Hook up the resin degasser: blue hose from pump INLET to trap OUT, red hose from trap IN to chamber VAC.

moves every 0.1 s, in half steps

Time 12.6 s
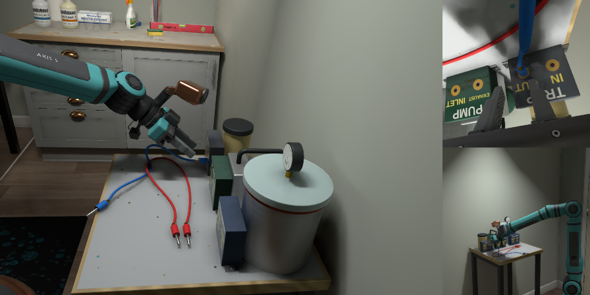C530 R488610439576565499501499600034

R448462467498546501500
R451472465498548501500
R450482463498548501500
R450486463499548503500
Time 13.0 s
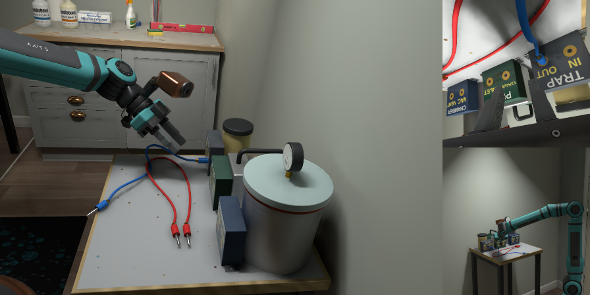C530 R480605432573565479528500596034

R451492465499548503500
R454494466501548502500
R454498466498548501500
R453500464498548501500
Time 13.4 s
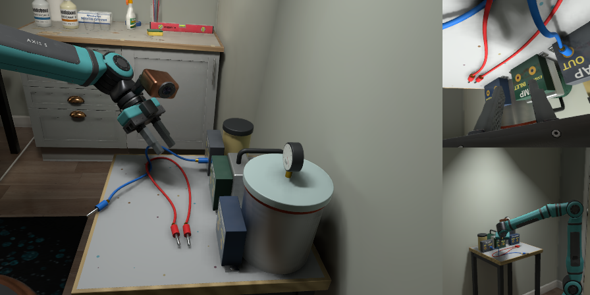C530 R472603426564566460554499584034

R453502464498548501500
R453504464499548503500
R454504466501548502500
R454506466499548503500
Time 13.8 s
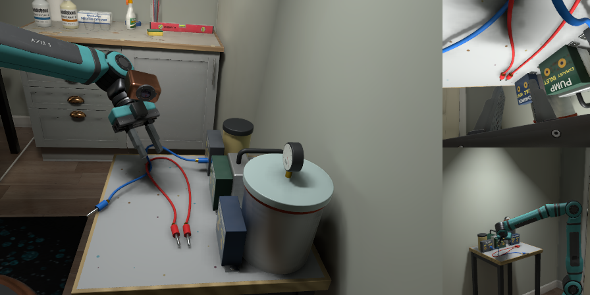C530 R464604420550567444575499566034

R454508466500548500500
R454512466499548503500
R454514466501548502500
R455514465499548503500
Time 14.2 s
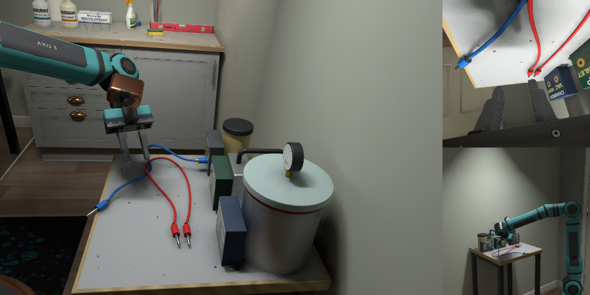C530 R457605413532567433590499543034

R455516465500548500500
R455518465500548500500
R455522465501548502500
R455524465501548502500
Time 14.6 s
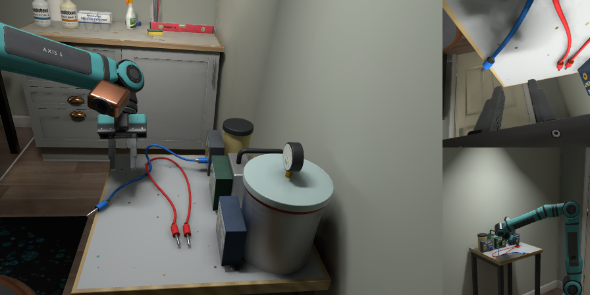C530 R449609407513568427599499516034

R457526466501548502500
R457528466500546500500
R461528470501542502500
R466528474501536502500
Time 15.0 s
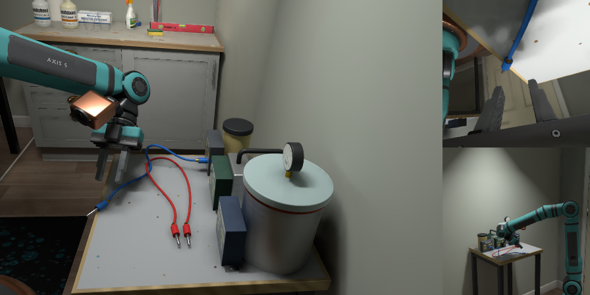C530 R442613401493568427599499490034

R476522482501526502500
R483516489498518501500
hold
hold
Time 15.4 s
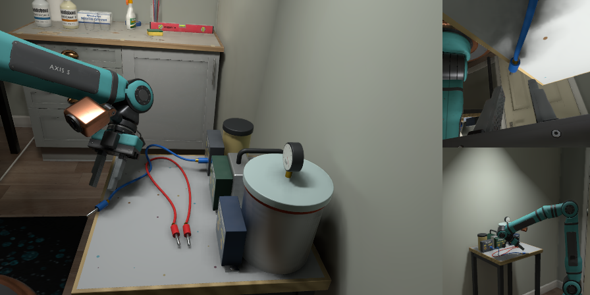C530 R440616399485568428598500480034

R497500502500500500500
hold
hold
hold
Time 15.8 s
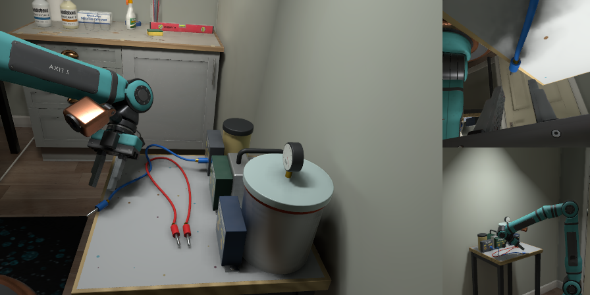C530 R440616398485568428598500480034

R499508496500496500500
R498518489500490500500
R498532482500486500500
R497542481500484500500
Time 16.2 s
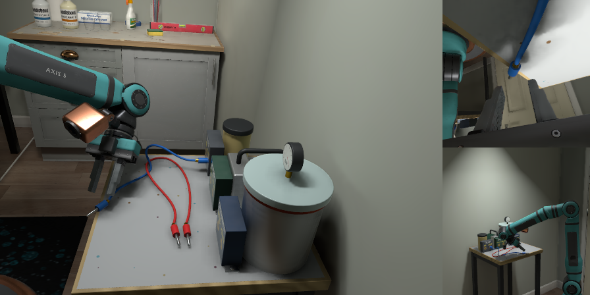C530 R440619396489568428599500485034

R498544482500486500500
R500540488
R498528494
R500520500
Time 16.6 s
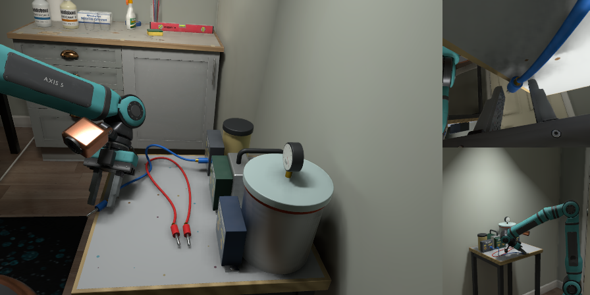C530 R440626394492568427600500490034

hold
hold
hold
hold
R497500502500498500466
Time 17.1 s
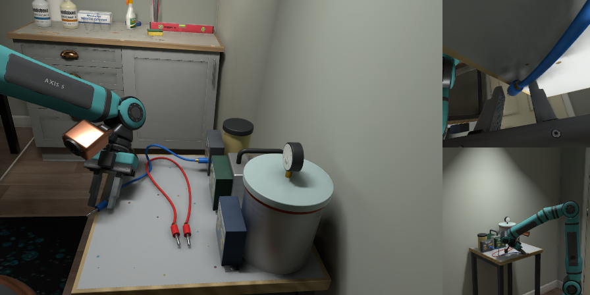C530 R440626394493568427599500490034

hold
hold
hold
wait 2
R498496501
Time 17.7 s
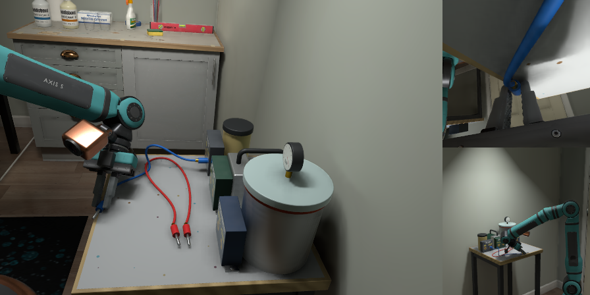C530 R440626394493568427600500491015

R499490503
R504476502500494500500
R508462505500486500500
R515452505499478498500
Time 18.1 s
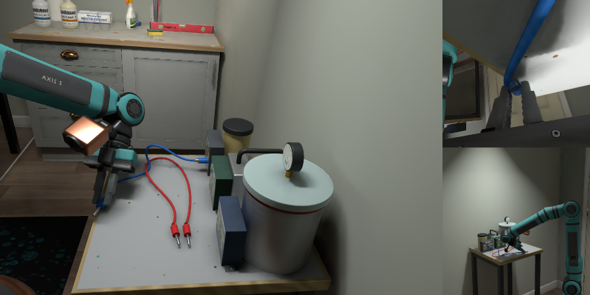C530 R441623394495568427600501494015

R522448507499470498500
R530452509499462498500
R535456510500454500500
R540464510500452500500
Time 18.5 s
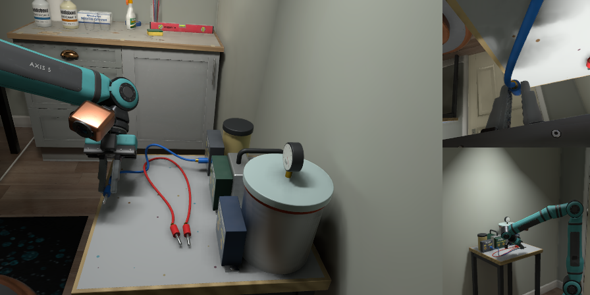C530 R445615395510568428599500514015

R544470512499450498500
R546478513499450498500
R545482514501450497500
R546488513502450499500
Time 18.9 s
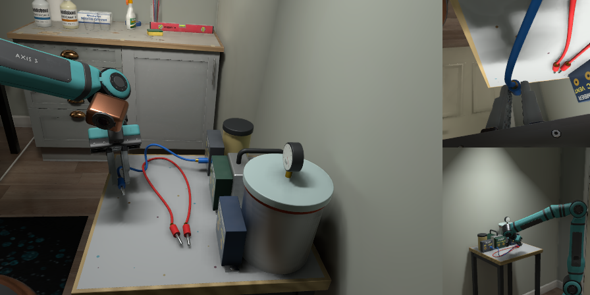C530 R453610397530568433591501542015

R546492513502450499500
R546496513499450498500
R546498513499450498500
R546502513501450497500
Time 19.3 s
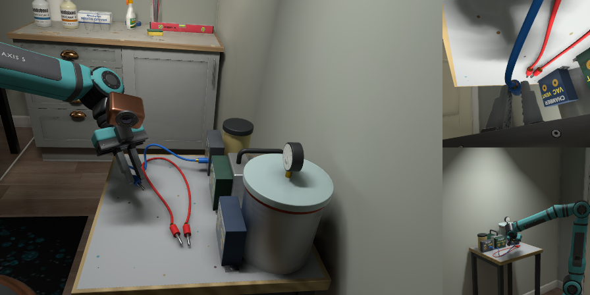C530 R461609399548568445575501566015

R546506513502450499500
R546510513502450499500
R546512513502450499500
R546514513502450499500
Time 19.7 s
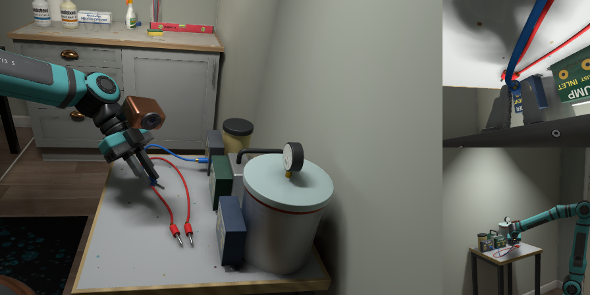C530 R470610401562568461552501585015

R546516513502450499500
R546518513501450497500
R549520513501450497500
R551524512502450499500
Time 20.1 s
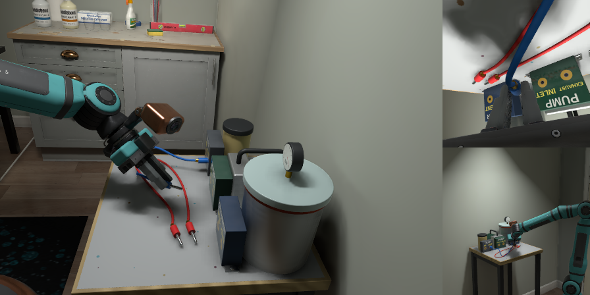C530 R478613403571568481525500597015

R552526514500450500500
R552526514502454499500
R549524513502460499500
R541520511502468499500
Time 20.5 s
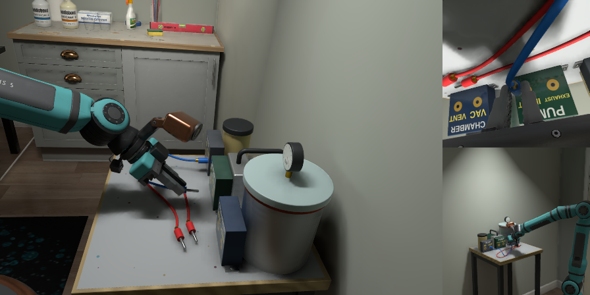C530 R487617405573568501498500600015

R532514508502478499500
R520510506500486500500
hold
hold
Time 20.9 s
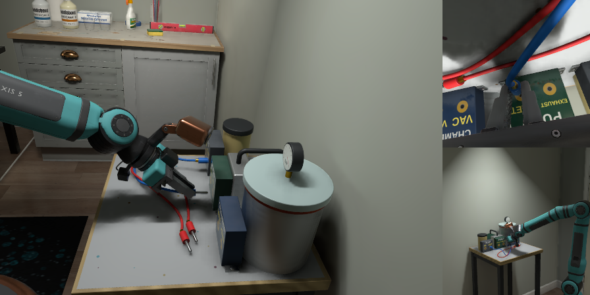C530 R492619406573568509487500599015

hold
hold
R502500503500498500500
R508500505500496500500
R513500506
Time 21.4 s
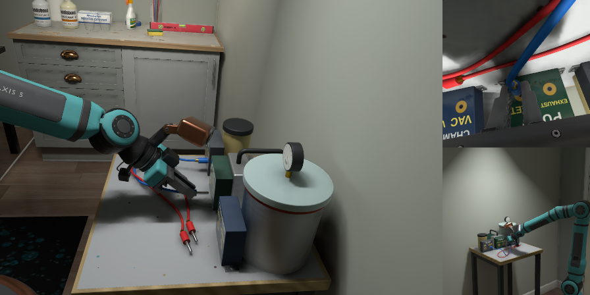C530 R492619406573568510486500599015

R518500505
R518500505500498500500
R519502504
R519502504
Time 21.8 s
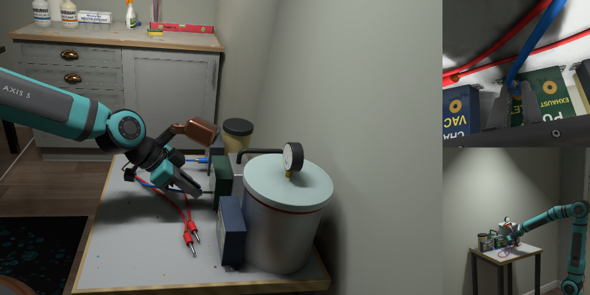C530 R495619406572568511485500599015

R522500505
R523500506
R526500507
R529500507
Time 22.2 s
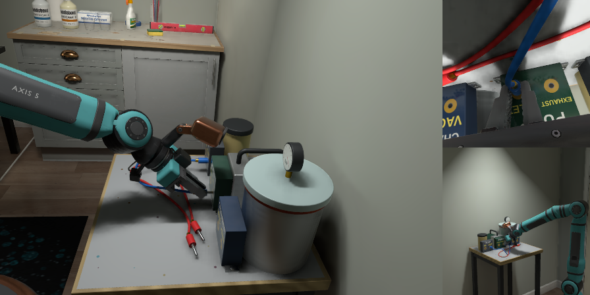C530 R499619407572569511485500599015

R528500506
R530500506
R533500507
R536500508
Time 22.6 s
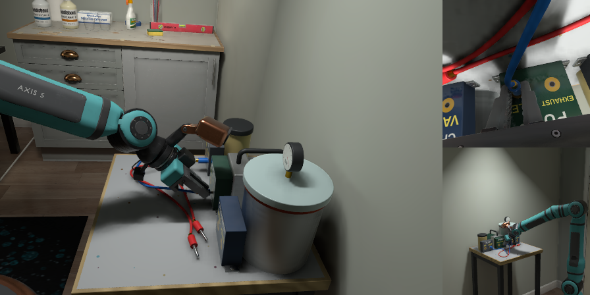C530 R500619407571570510485500599015

R533500507
R529500507
hold
R515500505
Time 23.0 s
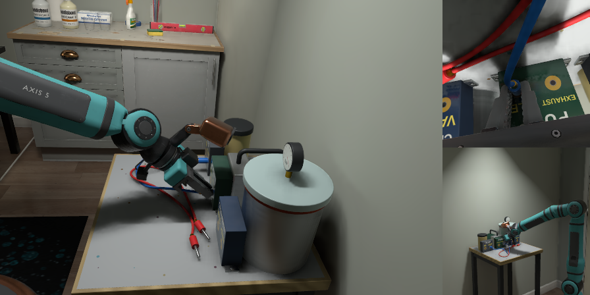C530 R502619407571570510486500599015

R508500505
R499500503
R495500503
R494500502
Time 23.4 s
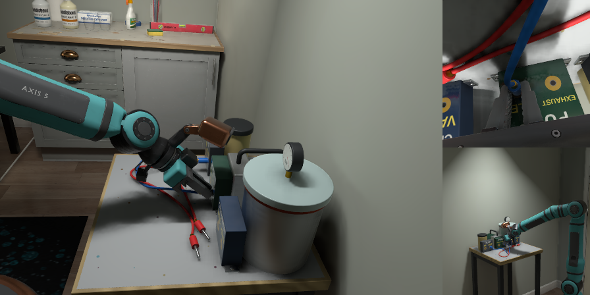C530 R502619407572569511485500599015

hold
hold
R498500501500500500518
R499498503
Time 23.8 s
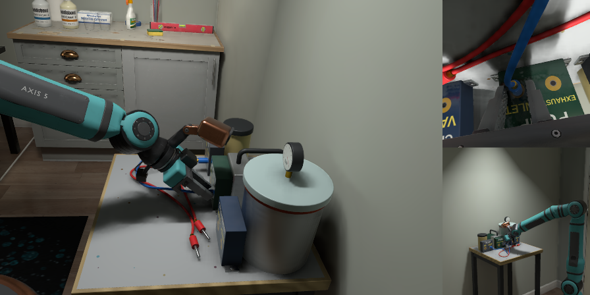C530 R502619407572569511485500599032

R491488501
R483478499499502498500
R472462487500512500500
R470454476500524500500
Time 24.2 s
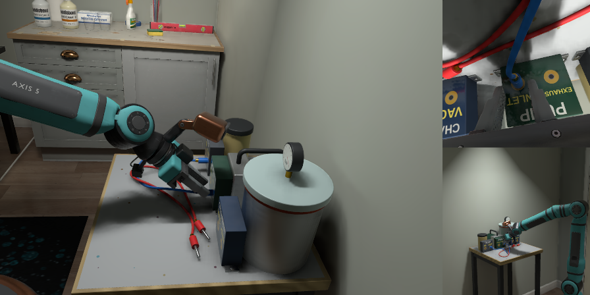C530 R499615406572568508489500599033

R474458464499536503500
R478470459499542503500
R484486458499546503500
R488496456498546501500
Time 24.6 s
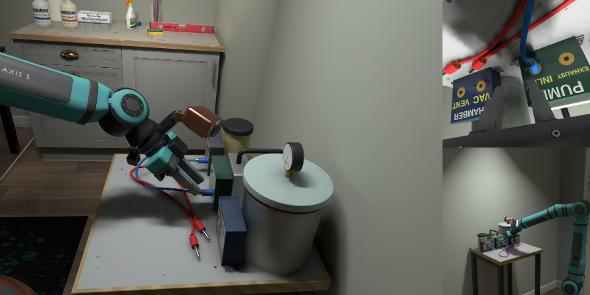C530 R496610398571570491513499599033

R489500454498546501500
R489504454498546501500
R490506456501546502500
R490510456501546502500
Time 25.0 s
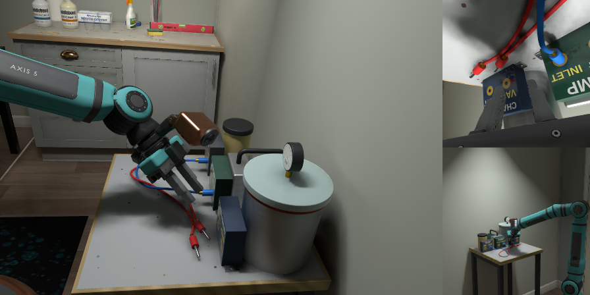C530 R494611390566570473539499592033

R490512456499546503500
R490514456499546503500
R493514457499546503500
R494516458501546502500
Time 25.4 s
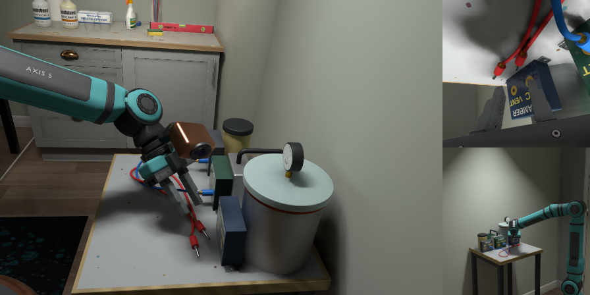C530 R493613382555571457562499578033

R496516462501542502500
R495516467499536503500
R496512476498526501500
R497508485498518501500
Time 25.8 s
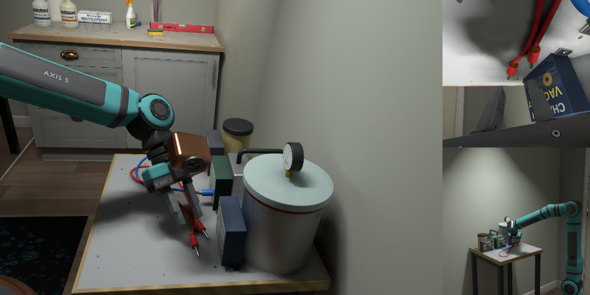C530 R493616377545572447577499564033

hold
hold
hold
hold
R502506496
